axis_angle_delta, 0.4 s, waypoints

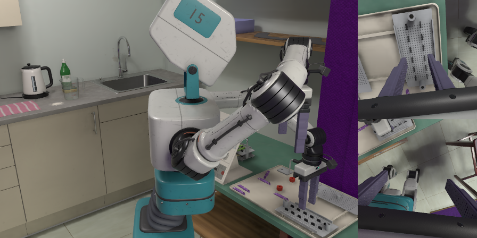R 343 -147 406, 0 0 -100, 0 -100 0, 128. L 487 12 79, 0 1 -100, -85 -53 -1, 46. Base. Camera -27 -1095 821, 5 94 -34, 100 -6 -2

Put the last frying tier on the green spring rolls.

right position: 0.0 0.0 0.0
left position: -0.1 0.0 -2.8; rotation: -0.93 0.36 -0.01 0.5
base: 0.0 0.0 0.0
